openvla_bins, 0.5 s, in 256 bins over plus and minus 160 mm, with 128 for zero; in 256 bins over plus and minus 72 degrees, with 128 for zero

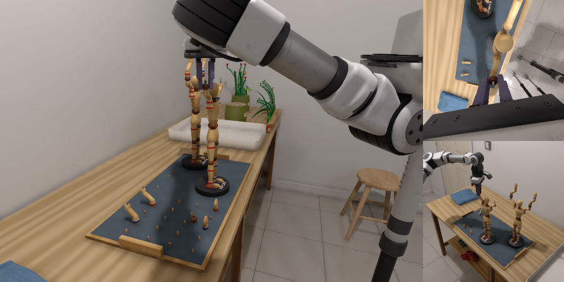R -17 -160 735, 0 94 35, 98 -7 18, 19. Base. Camera 486, 1 -94 -34

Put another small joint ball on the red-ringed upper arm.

128 128 128 128 128 128 70 128 128 128
